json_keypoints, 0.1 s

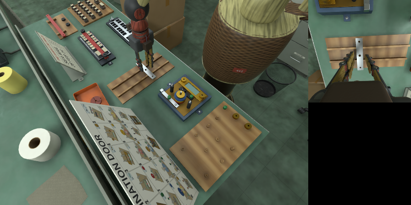R 305 -457 58, 0 0 -100, 81 -59 0, 37. Base. Camera 784 -268 635, -44 -15 -88, -24 97 -4
{"arm": {"points": [305.0, -457.5, 177.8, 281.6, -440.1, 58.0, 328.0, -473.9, 57.7]}, "base": [0.0, 0.0, 0.000]}

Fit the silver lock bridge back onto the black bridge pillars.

{"arm": {"points": [304.9, -457.1, 175.4, 281.5, -440.6, 55.4, 328.0, -474.3, 55.4]}, "base": [0.1, -0.1, 0.000]}
